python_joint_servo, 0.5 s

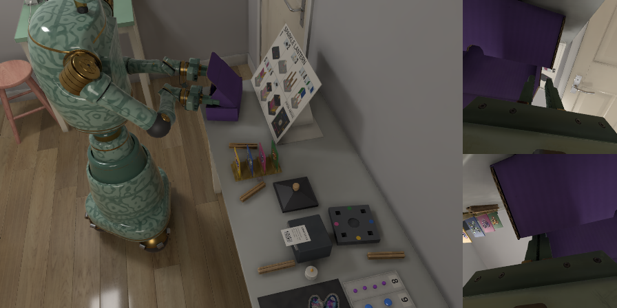R joints 51 9 -98 90 7 -127 151, 502 -33 881, 97 -24 -11, 25 97 5, 2. L joints -4 12 -18 113 -24 -24 43, 505 164 889, 98 -15 -14, 15 99 1, 22. Torso joints 332. Base. Camera 484 -1363 1986, 3 68 -73, 99 -9 -4
right.servo_j([0.885, 0.153, -1.703, 1.564, 0.121, -2.215, 2.639])
right.gripper.move(0.002)
left.servo_j([-0.076, 0.203, -0.315, 1.972, -0.427, -0.417, 0.752])
left.gripper.move(0.022)
torso.move(0.332)
base.move(0.000, 0.000, 0.000)

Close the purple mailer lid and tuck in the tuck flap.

right.servo_j([0.885, 0.153, -1.704, 1.564, 0.118, -2.213, 2.644])
right.gripper.move(0.000)
left.servo_j([0.053, 0.671, -0.463, 2.245, 0.091, -0.811, 0.660])
